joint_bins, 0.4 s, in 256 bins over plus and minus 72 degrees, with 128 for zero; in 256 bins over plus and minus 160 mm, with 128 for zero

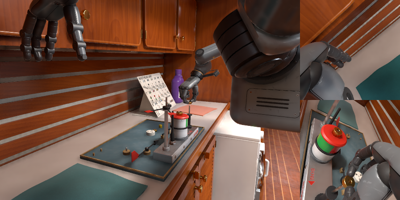R joints 58 121 -76 128 144 -42 -69, 398 -347 168, 3 5 -100, 44 89 5, 7, tips 17 29 108, 25 60 109, 6 45 64, -13 42 57. L joints 61 138 -39 141 114 -54 35, 429 334 398, 0 0 -100, -100 0 0, 96, tips 17 13 122, 29 -106 123, 6 -107 125, -18 -107 121. Torso joints 762. Base. Camera 48 630 390, 49 -85 -20, -87 -50 -1

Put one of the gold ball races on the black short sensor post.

128 127 127 128 128 129 128 0 128 128 128 128 128 128 128 128 128 128 128 128 128 128 128 128 128 128 128 255 128 128 128 128 128 128 128 128 128 128 128 128 128 128 128 128
